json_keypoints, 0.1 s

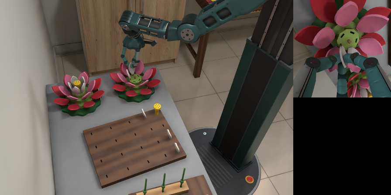R 344 -403 122, 22 14 -97, 88 40 26, 4, tips 0 -10 152, 10 6 152, -9 5 151. Base. Camera 913 504 1057, -40 -55 -74, -83 56 3
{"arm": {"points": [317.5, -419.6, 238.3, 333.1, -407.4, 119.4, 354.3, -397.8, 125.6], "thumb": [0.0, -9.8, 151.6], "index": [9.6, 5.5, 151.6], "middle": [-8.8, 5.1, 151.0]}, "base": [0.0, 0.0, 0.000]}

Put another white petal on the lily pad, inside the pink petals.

{"arm": {"points": [317.5, -419.7, 238.5, 334.9, -406.7, 120.1, 352.5, -398.8, 125.2], "thumb": [0.0, -6.4, 149.5], "index": [2.6, 0.5, 147.6], "middle": [-4.8, 5.1, 149.0]}, "base": [0.0, 0.0, -0.001]}
